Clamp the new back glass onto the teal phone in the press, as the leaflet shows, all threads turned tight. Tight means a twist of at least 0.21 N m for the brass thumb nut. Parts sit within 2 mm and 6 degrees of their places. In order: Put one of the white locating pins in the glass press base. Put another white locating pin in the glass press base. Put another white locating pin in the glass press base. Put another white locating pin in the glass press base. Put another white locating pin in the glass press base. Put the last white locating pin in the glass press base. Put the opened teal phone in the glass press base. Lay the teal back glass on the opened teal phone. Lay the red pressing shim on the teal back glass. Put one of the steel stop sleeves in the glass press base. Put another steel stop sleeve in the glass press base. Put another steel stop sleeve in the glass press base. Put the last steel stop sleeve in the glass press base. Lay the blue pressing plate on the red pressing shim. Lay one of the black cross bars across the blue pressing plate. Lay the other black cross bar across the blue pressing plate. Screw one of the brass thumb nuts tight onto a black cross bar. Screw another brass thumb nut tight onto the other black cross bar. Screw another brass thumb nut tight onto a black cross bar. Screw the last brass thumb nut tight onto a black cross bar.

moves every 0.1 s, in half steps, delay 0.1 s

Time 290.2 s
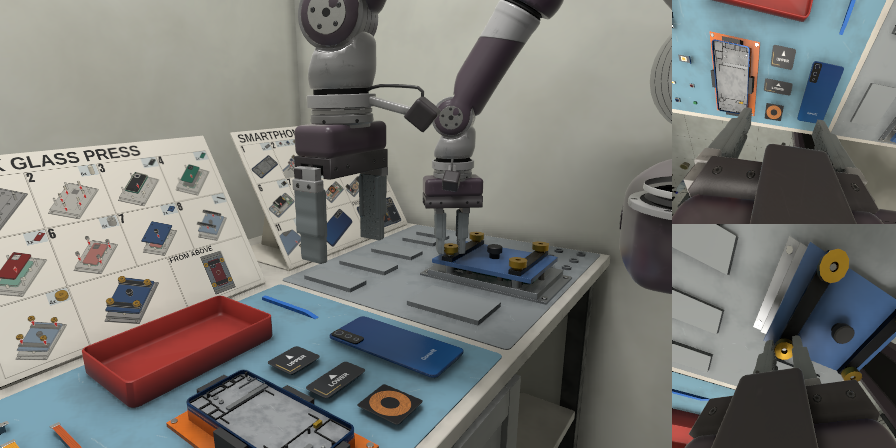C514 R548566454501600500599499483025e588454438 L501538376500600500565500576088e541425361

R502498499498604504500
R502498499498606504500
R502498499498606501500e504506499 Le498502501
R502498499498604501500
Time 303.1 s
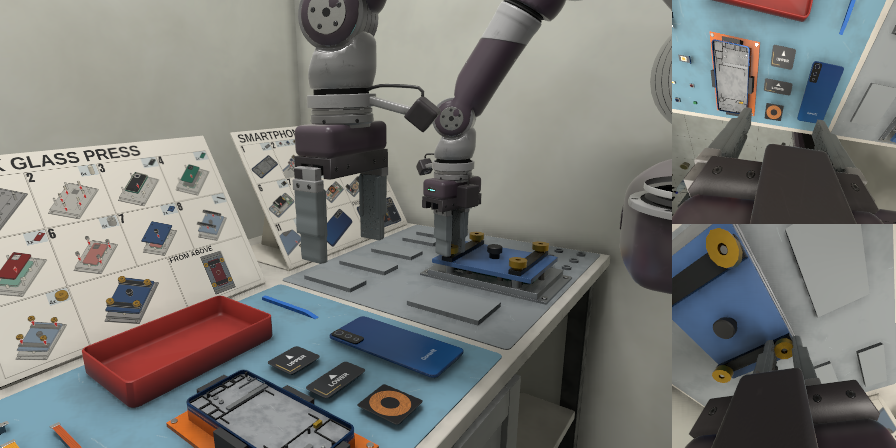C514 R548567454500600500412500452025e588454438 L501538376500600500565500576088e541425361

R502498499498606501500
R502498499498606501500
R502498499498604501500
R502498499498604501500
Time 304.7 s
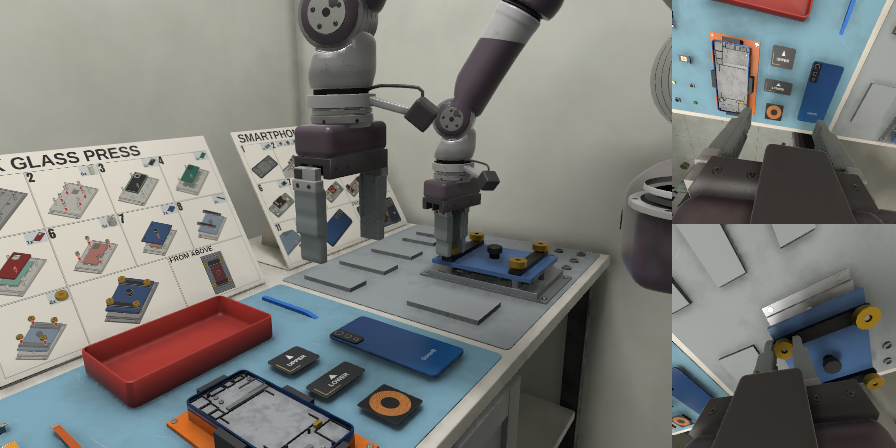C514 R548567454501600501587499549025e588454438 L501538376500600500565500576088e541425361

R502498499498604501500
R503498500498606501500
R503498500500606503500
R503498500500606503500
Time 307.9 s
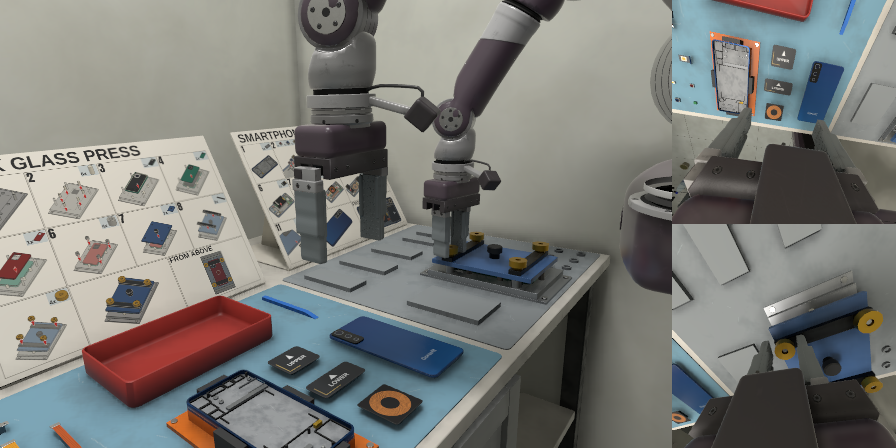C514 R548567454500600500573500568036e588454438 L500538376500600500565500576088e541425361

R504498499502396499500
R503498500502396499500
R500498500503396500500
R502498499501394502500
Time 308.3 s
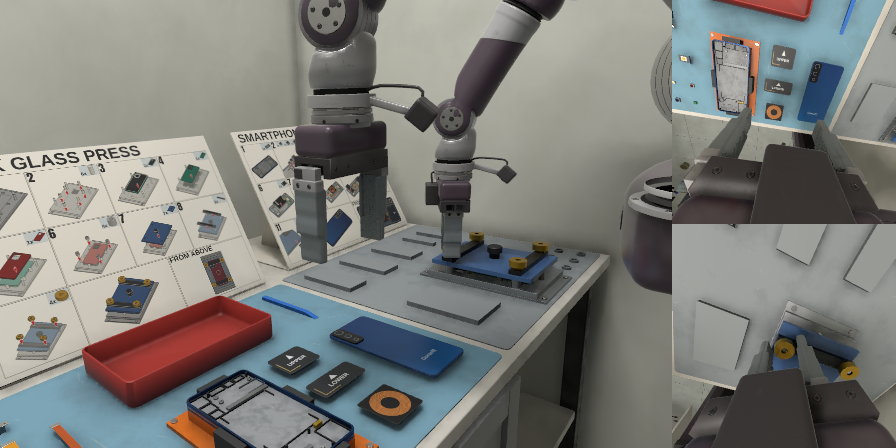C514 R548567454500600500503500600036e588454438 L501538376500600500565500576088e541425361

R503498500500394500500
R503498500502420499500
R503500500502460499500
hold
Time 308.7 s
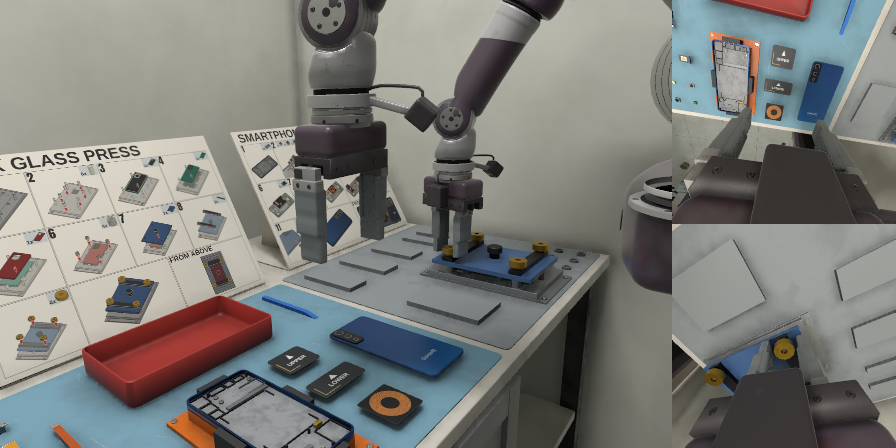C514 R548567454500600500442500581036e588454438 L501538376500600500565500576088e541425361

hold
hold
R503498500501502502480
hold
R502498499
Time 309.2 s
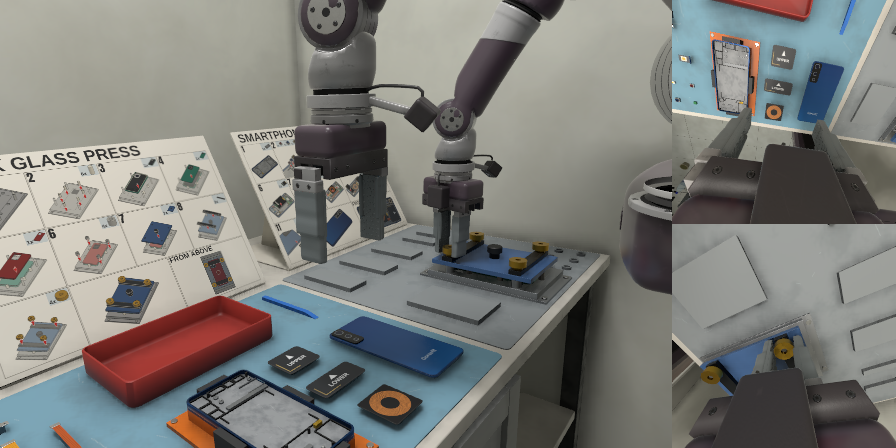C514 R548567454500600501441499581025e588454438 L501538376500600500565500576088e541425361

hold
R502498499498524501500
R502498499498568501500
R502498499498600501500
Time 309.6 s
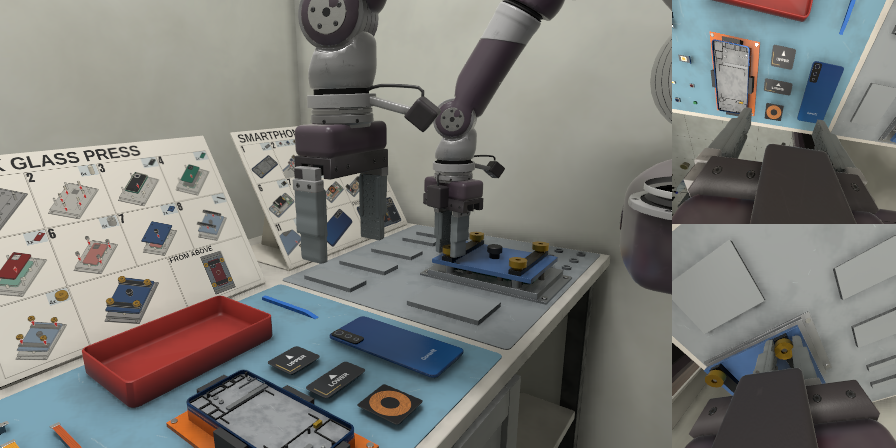C514 R548567454500600500452500588025e588454438 L501538376500600500565500576088e541425361

R502498499498610501500
R502498499498612501500
R502498499497612503500
R502498499497610503500
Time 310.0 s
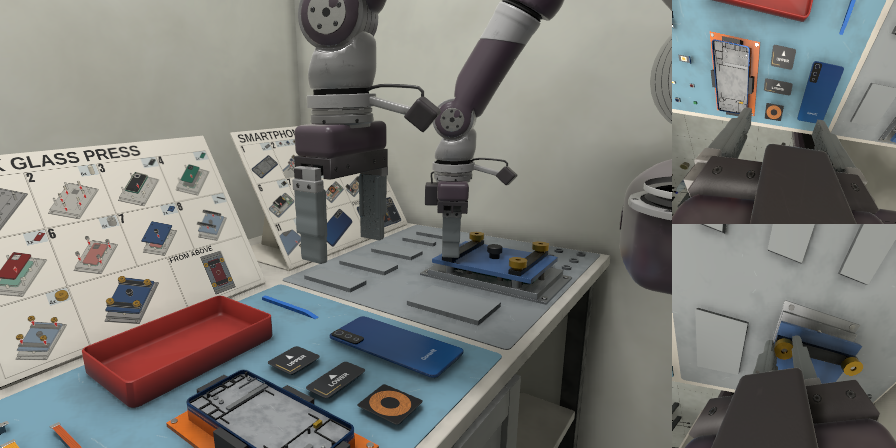C514 R548567454500600501532499595025e588454438 L501538376500600500565500576088e541425361

R502498499497612503500
R502498499497612503500
R502498499497612503500e506506501 Le500500503
R502498499497610503500
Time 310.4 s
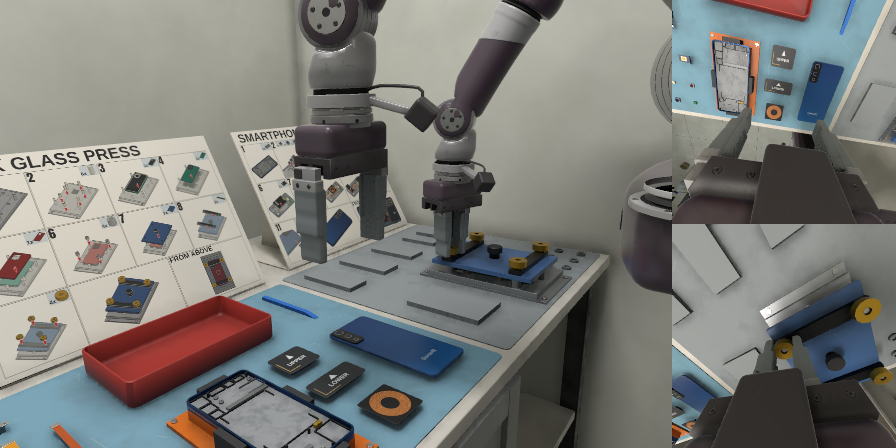C514 R548567454500600501591499541025e587454438 L500538376500600500565500576088e541425361

R502498499497612503500
R502498499497612503500
R502498499498610501500
R503498500498602501500
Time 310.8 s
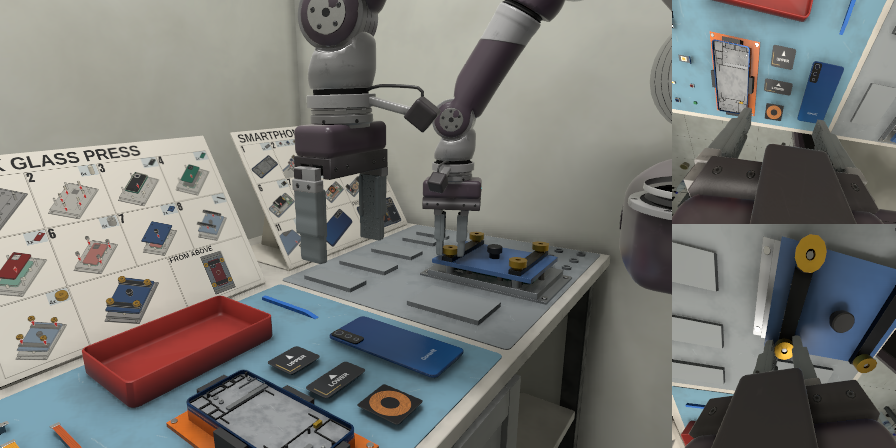C514 R548567454500600500592500460025e588454438 L500538376500600500565500576088e541425361

R503498500498590501500
R503498500498574501500
R502498499498558501500
R502498499500540500500
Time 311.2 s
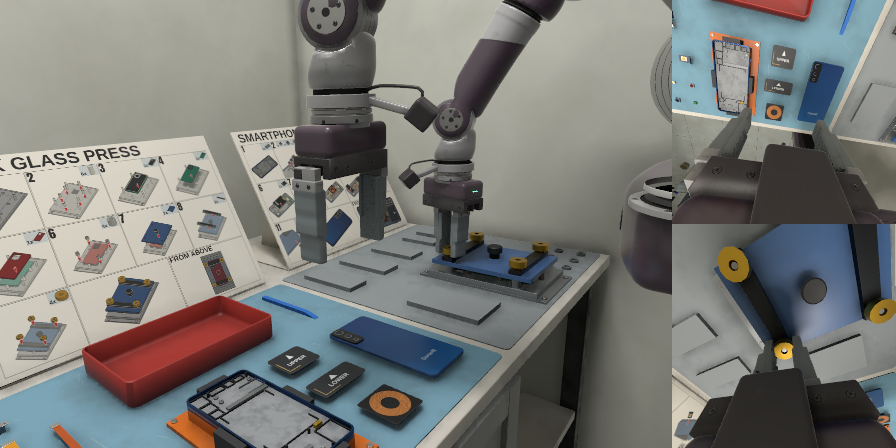C514 R548567454500600500551500414025e588454438 L500538376500600500565500576088e541425361

hold
hold
hold
R503498500500518503500
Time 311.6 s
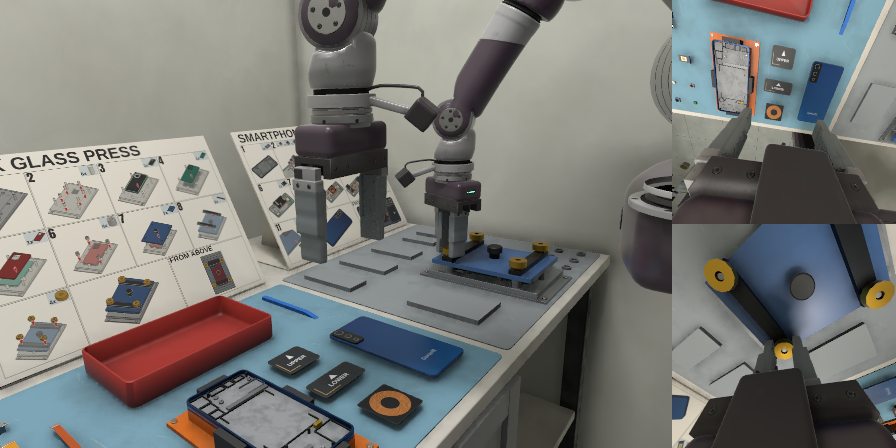C514 R548567454500600500541500409025e588454438 L501538376500600500565500576088e541425361

R503498500500532503500
R503498500500526500500
hold
hold
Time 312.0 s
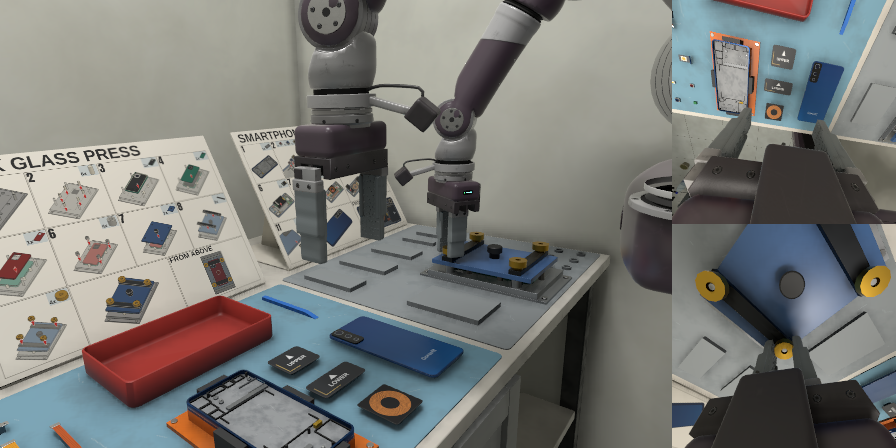C514 R548567454500600500528500404026e588454438 L501538376500600500565500576088e541425361

R502498499500504500515
hold
hold
R503498500
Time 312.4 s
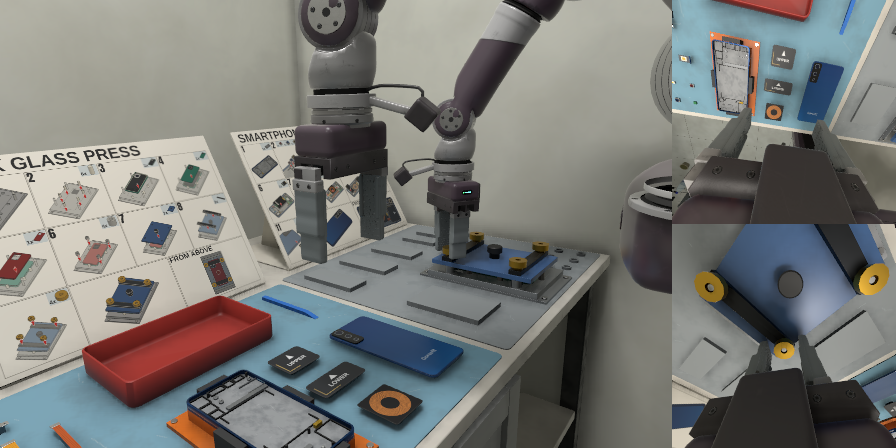C514 R548567454500600500527500404041e588454438 L501538376500600500565500576088e541425361

R503496500
R504480502
R508460501
R525440505
R543430511
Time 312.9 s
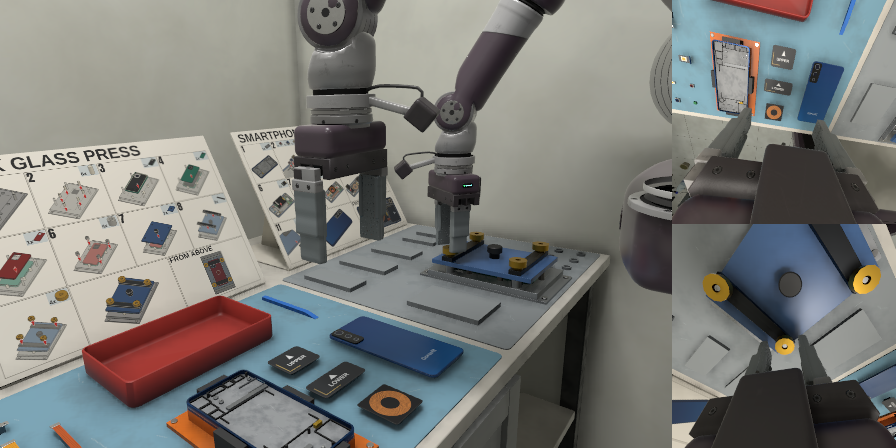C514 R548563454500600500526500404041e590451438 L500538376500600500565500576088e541425361

R560430516
R568438520
R562452519
R551464515
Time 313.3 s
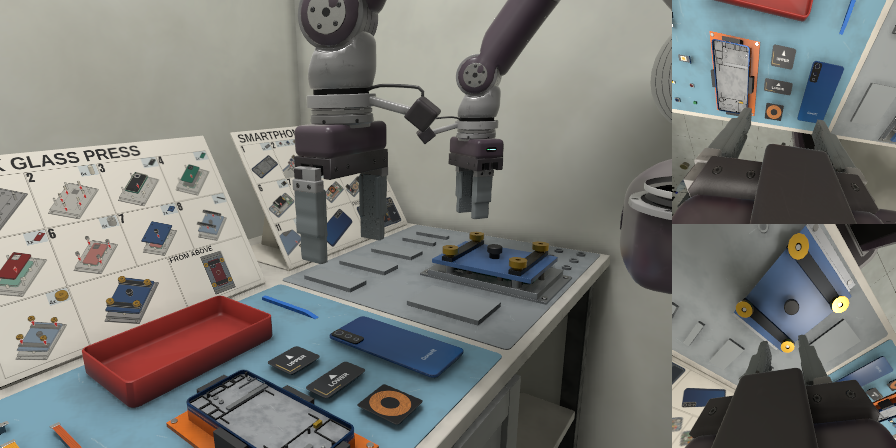C514 R559549457499600500526500404041e602440436 L501538376500600500565500576088e541425361

R540474511
R530480509
R522486505
R515492503
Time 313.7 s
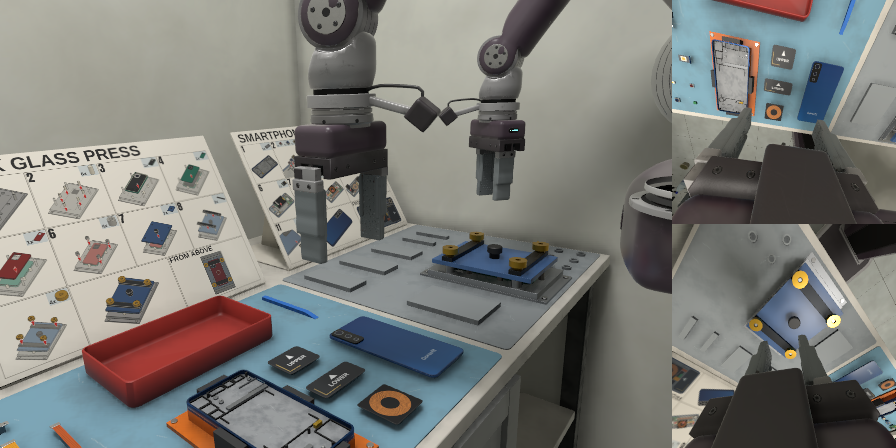C514 R568543460499600500526500404041e610435435 L501538376500600500565500576088e541425361

R508496501
hold
R503498500
hold
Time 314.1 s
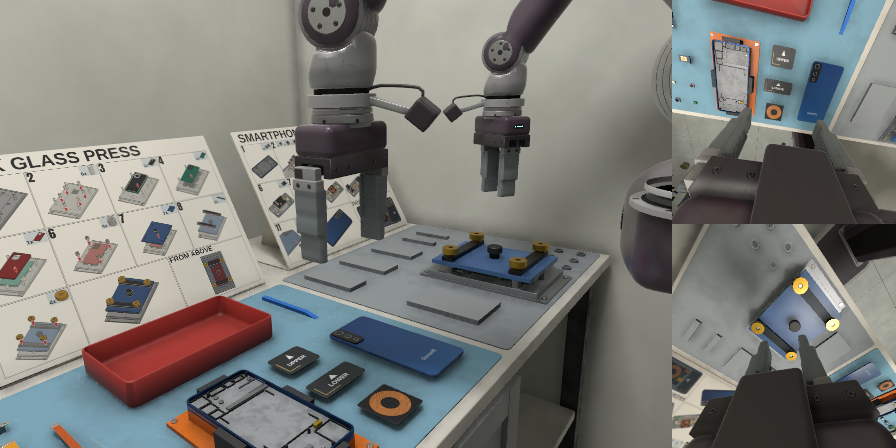C514 R569542460500600500526500404041e611434435 L501538376500600500565500576088e541425361

hold
hold
hold
hold
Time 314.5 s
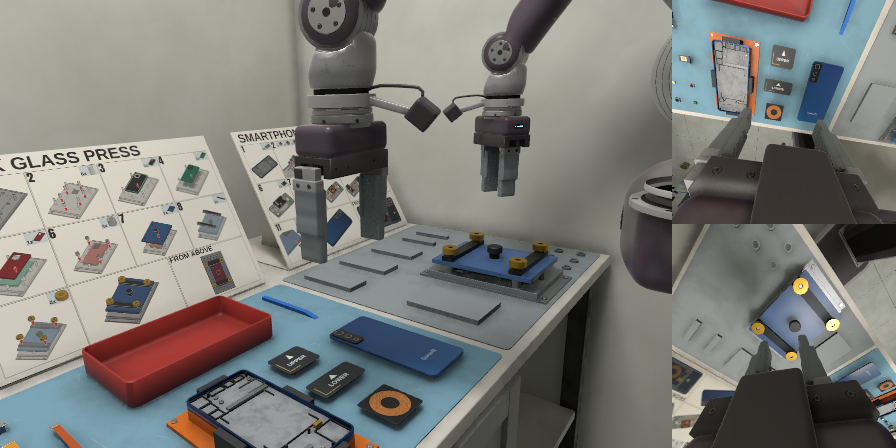C514 R569542460500600500526500404041e611434435 L501538376500600500565500576088e541425361

hold
hold
hold
hold
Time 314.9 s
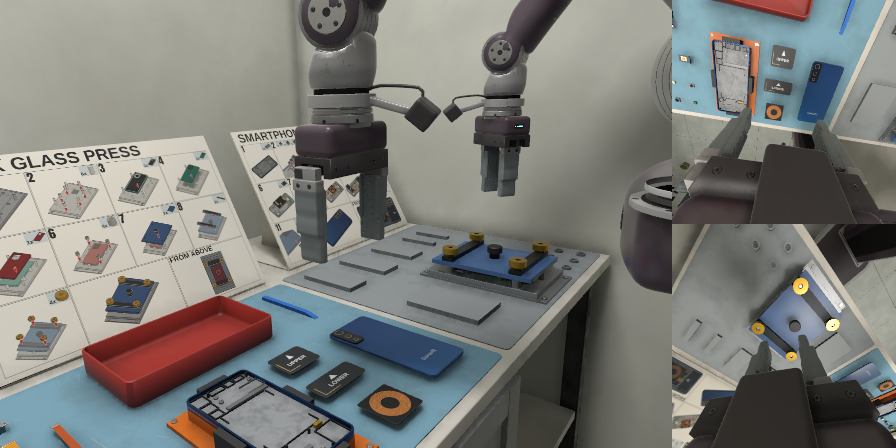C514 R569542460500600500526500404041e611434435 L501538376500600500565500576088e541425361

done
